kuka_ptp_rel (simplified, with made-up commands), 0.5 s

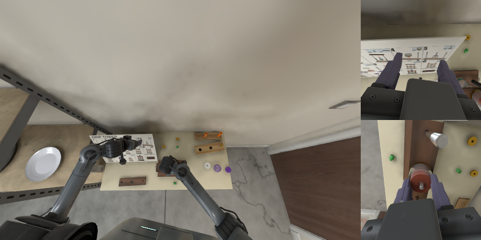R joints -1 0 -52 93 -26 -92 -42, 244 82 206, 0 0 -100, 87 50 0, 37. L joints -26 31 10 124 -59 -58 73, 348 331 294, 42 0 -91, 0 -100 0, 69. Torso joints 688. Base. Head 11 66. Camera 218 11 1038, 40 8 -91, 19 -98 0

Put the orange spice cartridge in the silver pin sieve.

R: PTP_REL {A1 0.22, A2 0.00, A3 -0.15, A4 -0.70, A5 0.08, A6 0.44, A7 0.11}
R: GRIP(54.0)
L: PTP_REL {A1 0.00, A2 0.01, A3 0.02, A4 0.02, A5 -0.05, A6 0.00, A7 0.05}
